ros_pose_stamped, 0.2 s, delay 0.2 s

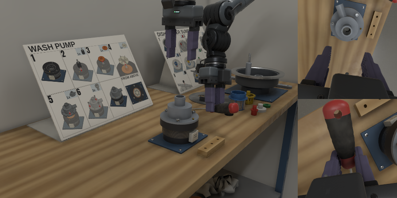R 375 -87 74, -18 26 -95, 32 93 19, 27. L 417 48 253, 0 0 -100, -100 0 0, 55. Base. Camera -4 689 374, 61 -73 -31, -77 -64 0
right_pose: {position: {x: 0.3754, y: -0.0868, z: 0.0740}, orientation: {x: -0.151, y: -0.976, z: -0.114, w: 0.111}}
right_gripper: {position: 0.0268}
left_pose: {position: {x: 0.4172, y: 0.0477, z: 0.2527}, orientation: {x: -0.706, y: 0.708, z: -0.001, w: 0.000}}
left_gripper: {position: 0.0546}
base: {forward: 0.0000, left: 0.0000, turn_left: 0.000}

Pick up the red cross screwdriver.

right_pose: {position: {x: 0.3808, y: -0.0894, z: 0.1255}, orientation: {x: -0.304, y: -0.875, z: -0.266, w: 0.265}}
right_gripper: {position: 0.0001}
left_pose: {position: {x: 0.4171, y: 0.0478, z: 0.2527}, orientation: {x: -0.706, y: 0.708, z: 0.000, w: 0.000}}
base: {forward: -0.0002, left: 0.0003, turn_left: 0.000}
